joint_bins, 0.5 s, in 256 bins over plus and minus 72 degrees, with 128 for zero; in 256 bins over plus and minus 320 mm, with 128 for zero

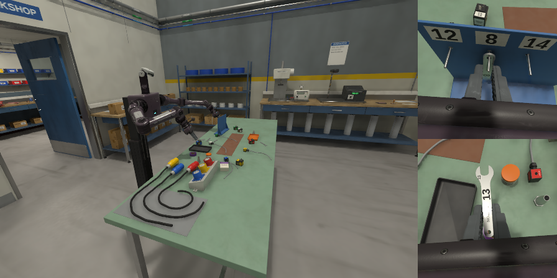R joints 62 51 -60 113 -77 -39 -49, 554 -178 152, 57 6 -82, 10 -100 0, 13. L joints 62 63 -59 53 -45 12 60, 688 522 133, 71 -21 -67, -28 -96 0, 13. Torso joints 767. Base. Camera 930 -1501 652, -18 92 -35, 98 18 -4

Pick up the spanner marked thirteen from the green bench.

128 128 128 128 128 128 128 0 128 128 128 128 128 128 128 78 128 128 128 128
